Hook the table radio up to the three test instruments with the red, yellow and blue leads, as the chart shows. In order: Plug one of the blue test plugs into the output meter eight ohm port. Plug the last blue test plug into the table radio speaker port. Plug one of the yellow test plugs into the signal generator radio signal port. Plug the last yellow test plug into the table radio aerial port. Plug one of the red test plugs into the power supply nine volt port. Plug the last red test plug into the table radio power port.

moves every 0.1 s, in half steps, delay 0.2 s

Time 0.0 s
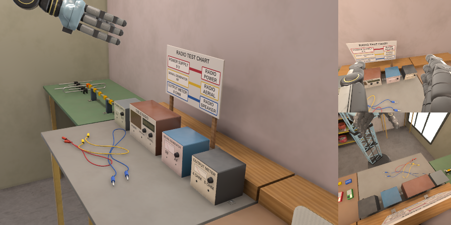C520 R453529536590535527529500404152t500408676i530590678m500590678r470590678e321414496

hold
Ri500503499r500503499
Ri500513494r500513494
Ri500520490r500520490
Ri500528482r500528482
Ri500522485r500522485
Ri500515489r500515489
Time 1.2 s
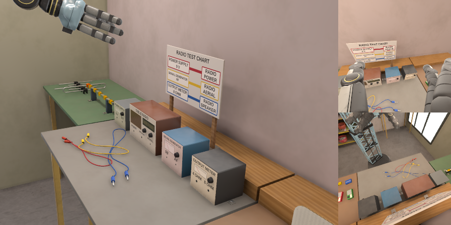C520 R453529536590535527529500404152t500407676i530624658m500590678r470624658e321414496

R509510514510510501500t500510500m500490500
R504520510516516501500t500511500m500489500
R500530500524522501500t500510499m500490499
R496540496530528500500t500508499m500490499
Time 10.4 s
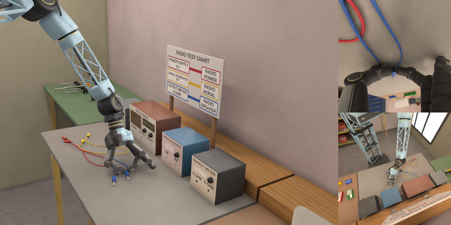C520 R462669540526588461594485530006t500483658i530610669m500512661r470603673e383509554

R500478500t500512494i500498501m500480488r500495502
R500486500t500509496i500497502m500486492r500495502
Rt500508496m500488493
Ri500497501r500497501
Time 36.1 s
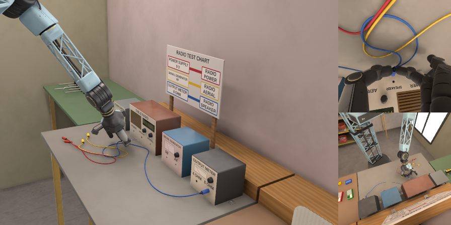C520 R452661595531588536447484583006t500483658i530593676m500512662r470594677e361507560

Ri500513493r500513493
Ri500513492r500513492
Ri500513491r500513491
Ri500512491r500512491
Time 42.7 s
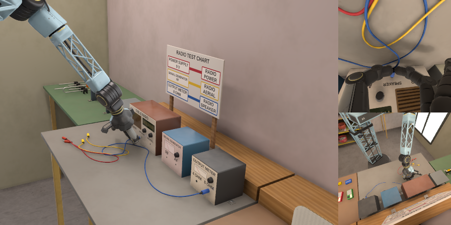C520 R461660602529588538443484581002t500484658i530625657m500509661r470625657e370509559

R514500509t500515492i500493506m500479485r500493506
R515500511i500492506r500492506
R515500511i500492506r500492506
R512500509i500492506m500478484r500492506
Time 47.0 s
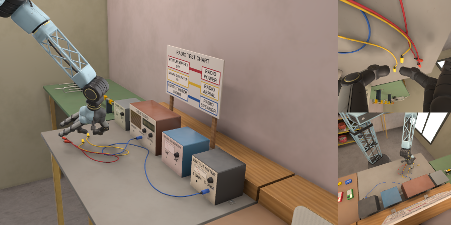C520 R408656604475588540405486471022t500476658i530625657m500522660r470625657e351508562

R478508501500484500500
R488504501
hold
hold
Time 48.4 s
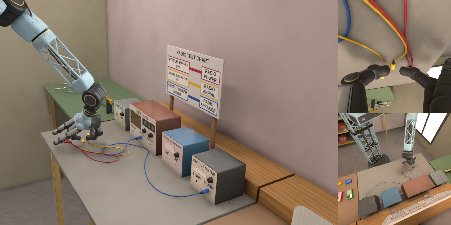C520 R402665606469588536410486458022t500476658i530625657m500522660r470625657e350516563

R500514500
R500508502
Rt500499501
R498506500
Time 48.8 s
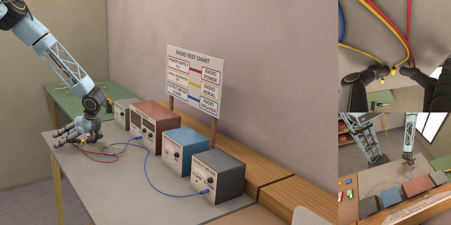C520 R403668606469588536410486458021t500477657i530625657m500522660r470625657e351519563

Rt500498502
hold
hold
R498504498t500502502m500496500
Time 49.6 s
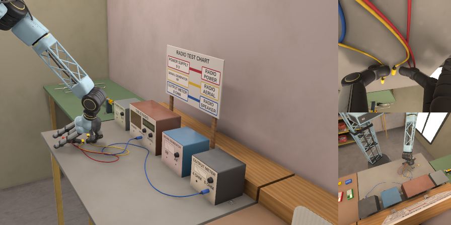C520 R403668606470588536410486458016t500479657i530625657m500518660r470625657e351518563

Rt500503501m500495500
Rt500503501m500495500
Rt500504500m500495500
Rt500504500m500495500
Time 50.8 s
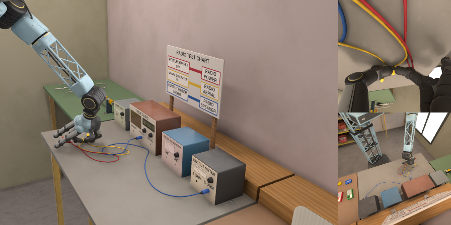C520 R402666605469588536410486458003t500483659i530617663m500510662r470618663e350517563

Ri500492505r500492505
Ri500492505r500492505
Ri500492505r500492505
Ri500492504r500492505
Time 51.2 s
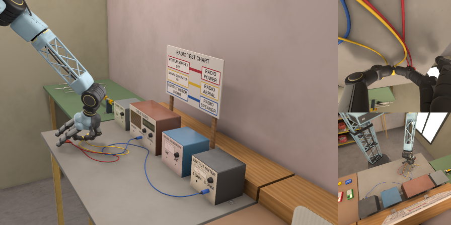C520 R402664605469588536410486458003t500483659i530608669m500510662r470608670e350515563

Ri500492504r500494503
hold
R498496500
R500492498i500497501r500498501
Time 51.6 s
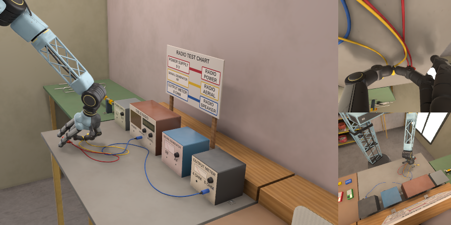C520 R402664605469588536410486458003t500483659i530599674m500510662r470599675e350515563

R506488492500504500500
R515484483498510502500
R525480473498516502500
R534476464500520502500
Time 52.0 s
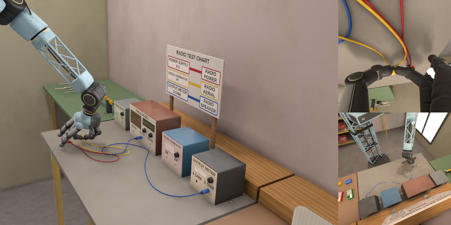C520 R403662604470588536409486460003t500483659i530594676m500510662r470596676e351512563

R546476454500528504500
R557476447498532504500e532476492
R565480441498536504500e536482492
R567484439498538504500
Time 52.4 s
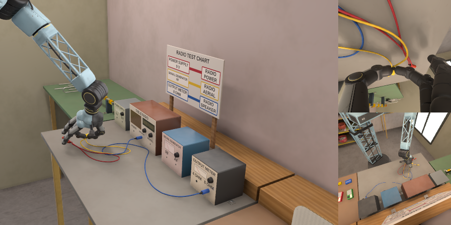C520 R411657597474588541404483476003t500483659i530594676m500510662r470596676e356507561

R569488436500540506500
R571490436500540506500
R571496436500540504500
R569498436500540504500e549498486
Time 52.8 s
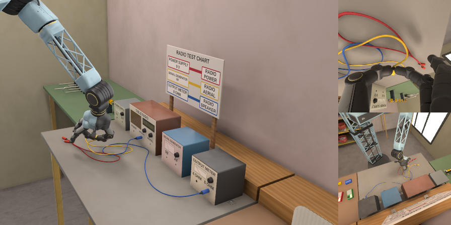C520 R423655586482587545402480499003t500483659i530594676m500510662r470596676e363504560

R569500436500540504500e547500486
R571500436500540504500e551502483
R571500436500542504500e553500481
R571502436502542504500e551500481
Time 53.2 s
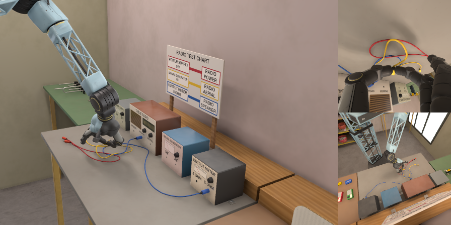C520 R440654571494587550408476530003t500483659i530594676m500510662r470596676e376503556

R571502438502540502500
R569504438502540502500
R569506438502540502500
R569506440502538502500
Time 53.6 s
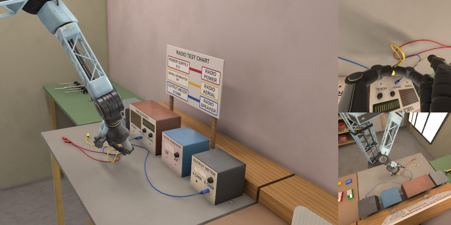C520 R453654560505586551419474552003t500483659i530594676m500510662r470596676e384503552

R568508451502534502500e545508478
R564510465502530502500e537514482
R559512479502522502500
R556512491502516500500
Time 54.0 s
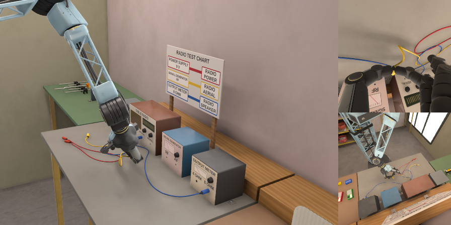C520 R469656547517585550438470573003t500483659i530594676m500510662r470596676e397504546

R550512503500510500500
R543512512500506500500
R533510516
R525508515
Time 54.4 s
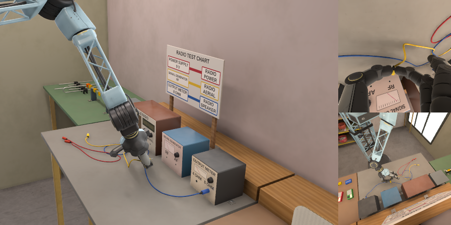C520 R480658546522585548446469579003t500483659i530594676m500510662r470596676e403507543

R517504511
R510504507
hold
hold
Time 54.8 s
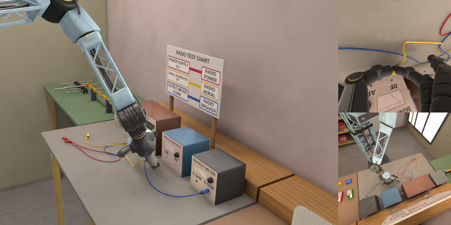C520 R485660549522585548447469579003t500483659i530594676m500510662r470596676e405509542

hold
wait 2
Ri500511495m500476483r500513493
Ri500513493
Ri500513493r500513492
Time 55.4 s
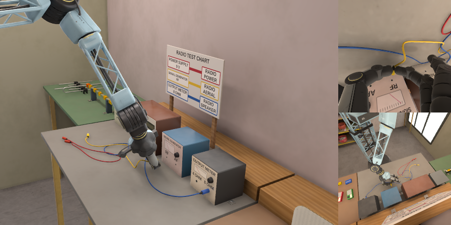C520 R485660549522585548447469579003t500483659i530594676m500510662r470596676e405509542

Ri500513492r500513491
Ri500513492r500512491
Ri500512491r500512491
Ri500510492r500511491
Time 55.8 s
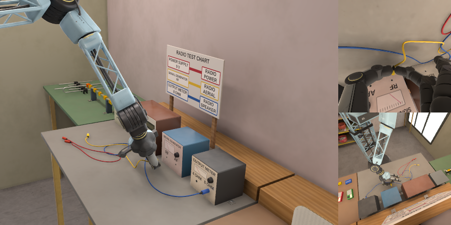C520 R485660549522585548447469579003t500483659i530611667m500510662r470613666e405509542

Ri500508493
hold
hold
R504496502
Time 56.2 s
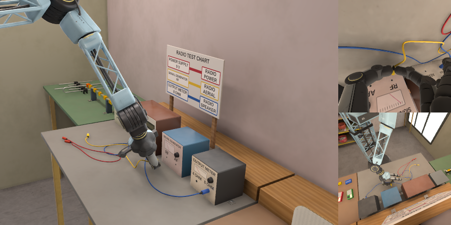C520 R485660549522585548447469579003t500483659i530623658m500510662r470625657e405509542

R510494503
R520490507
R524490509500502500500
R523492511
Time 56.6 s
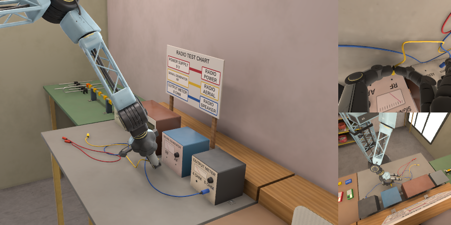C520 R486660549522585548447469579003t500483659i530624657m500510662r470626656e405509542

R516498509
R512502507
hold
R502502500
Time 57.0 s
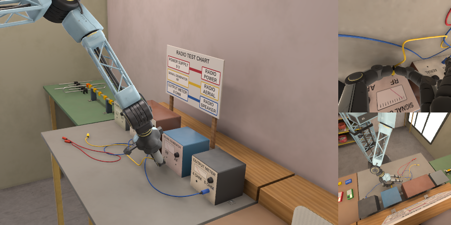C520 R491658551522585548447469579003t500483659i530624657m500510662r470626656e407509541

R500500500
hold
hold
R500500502
R502500502
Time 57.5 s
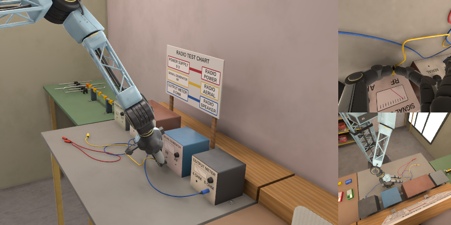C520 R492659552522585548447469579003t500483659i530624657m500510662r470626656e407509541

R504502504
R504504504
R504504506
R506502506
R506502506
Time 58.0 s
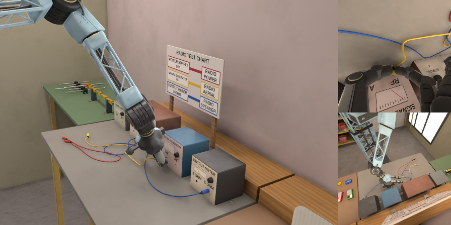C520 R492660552522585548447469579003t500483659i530624657m500510662r470626656e408510541

R506500506500498500500
R508500506
R508498506500496500500
R508498506
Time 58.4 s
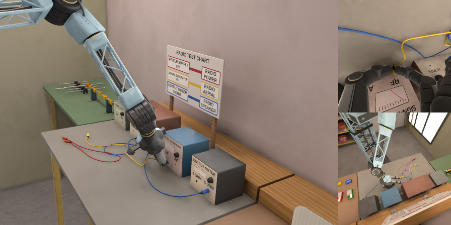C520 R493660553522585548447469579003t500483659i530624657m500510662r470626656e408511540

R508498506e498506502
hold
R504500504500498500500
hold
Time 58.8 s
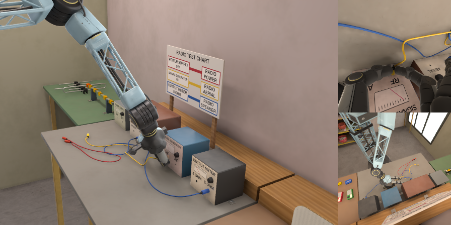C520 R494660554521585548446469578003t500483659i530624657m500510662r470626656e408511540

hold
hold
R504500506
R506500506
R508500508
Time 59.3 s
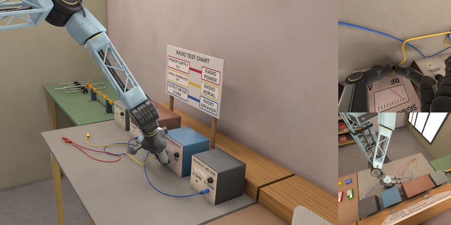C520 R494660554521585548445469578003t500483659i530624657m500510662r470626656e408511540

R510500507
hold
hold
hold
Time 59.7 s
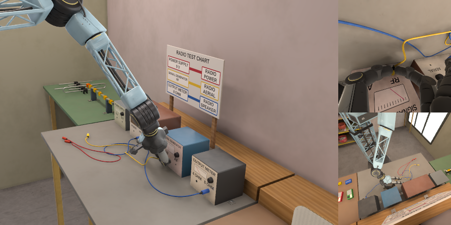C520 R495660554521585548445469578003t500483659i530624657m500510662r470626656e409512540

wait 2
R506500506t500508496m500487493
R504500504t500500501m500499500
R502500504t500499500m500501500
R498500500
R496496496t500498500m500502500
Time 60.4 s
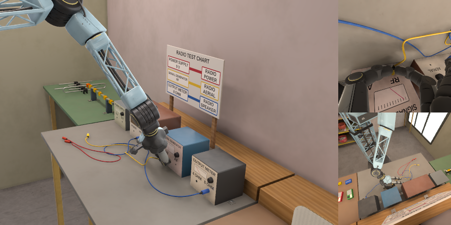C520 R495659554521585548445469578003t500483659i530624657m500510662r470626656e409511540

R494490492t500498500m500502500
R494482490t500496499m500507499r500499500
R493476488t500493499m500509499r500499501
R496478490t500493499m500509499
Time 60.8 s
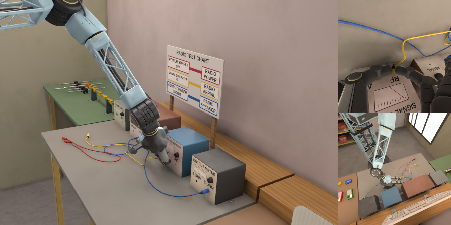C520 R494658553521585548445469578007t500481659i530624657m500512662r470626656e408510540

R498486490t500496499m500506499
R500494496t500499500
hold
hold
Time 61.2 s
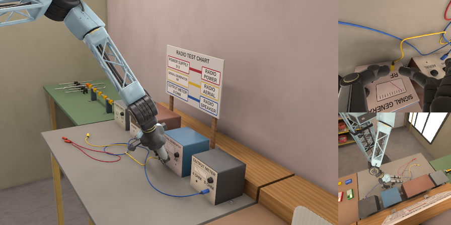C520 R493654552521585549445469578022t500475658i530624657m500521660r470625657e408506540

hold
hold
R494498504500498500500
R487498511500494498500
R473498519500490498500
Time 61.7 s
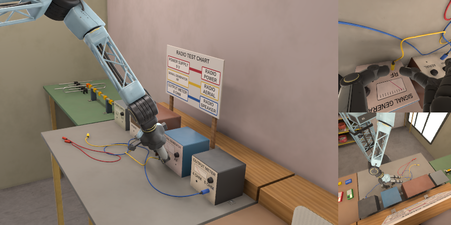C520 R493654552521585549445469578022t500476658i530624657m500522660r470625657e407506540

R461496528498486498500
R448494541498480498500
R436492551498474498500e457496526
R425494560498468498500
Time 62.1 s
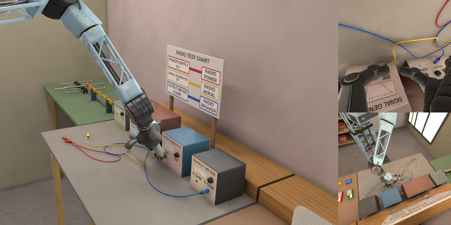C520 R486653558517585550437471572022t500476658i530624657m500522660r470625657e403505543

R417494564496466498500
R413494568496464496500
R413496568498464496500
R413498568498464496500e441498527
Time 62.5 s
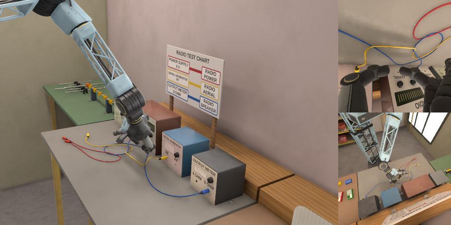C520 R472652569509586550423473559022t500476658i530624657m500522660r470625657e395504548

R413500568498464498500e437502527
R411500571498464496500
R413500568498466496500
R413500568500466496500
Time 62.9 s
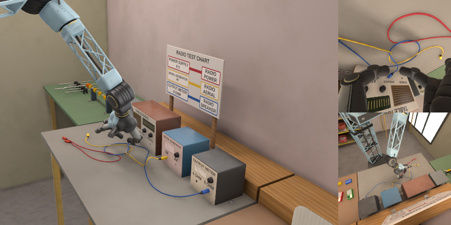C520 R453652583498587550410477537022t500476658i530624657m500522660r470625657e382503553

R413500568500464496500
R413504570500464496500
R413508568500464496500e443512517
R413512568500464496500e443520517
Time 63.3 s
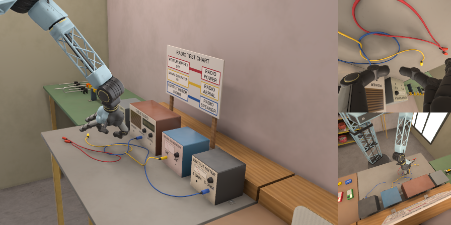C520 R433652599488587547402481511022t500476658i530624657m500522660r470625657e368502558

R415514568500466496500
R421516562500468496500
R431516554502472498500
R444514545502478498500
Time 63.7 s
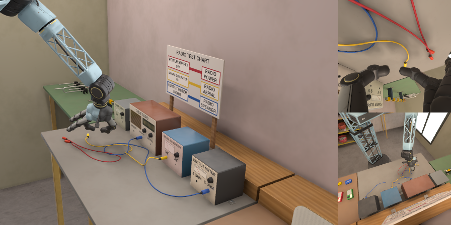C520 R416655613480588543402484487022t500476658i530624657m500522660r470625657e357507561

R458512534500482498500
R469506526500488498500
R481504515502492500500
hold
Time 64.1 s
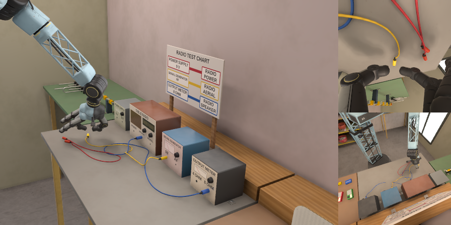C520 R406658620476588540405485474022t500476658i530624657m500522660r470625657e353509562

R498500502
hold
hold
hold
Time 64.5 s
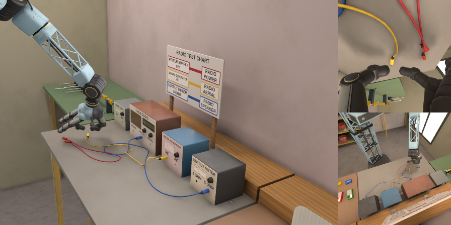C520 R404658621475588540405485472022t500476658i530624657m500522660r470625657e352510562

R500506502
R498514504
R498526506
R498534508
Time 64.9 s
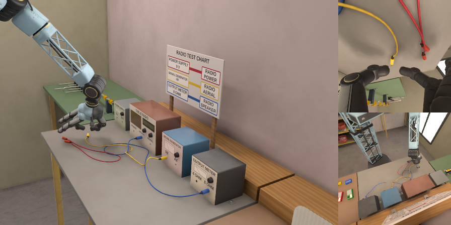C520 R404659622474588540405485472022t500476658i530624657m500522660r470625657e352511562

R498534506
R496526506500498500500
R498522500
R500518500
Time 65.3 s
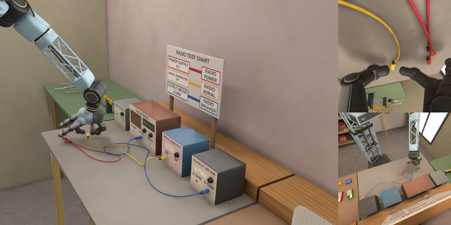C520 R404666623474588540405485471022t500476658i530624657m500522660r470625657e353517563

R500514500
R500508500
hold
hold
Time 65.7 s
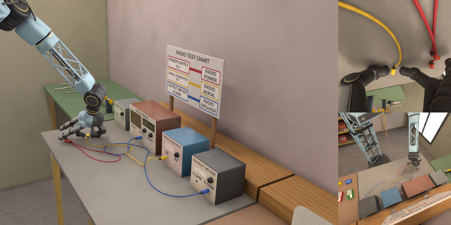C520 R404668623474588540405485471022t500476658i530624657m500522660r470625657e354519563

hold
R500502496t500504500m500497500
R500502494t500506500m500495500
R500502494
R500502496m500495500
Rt500503500m500495500
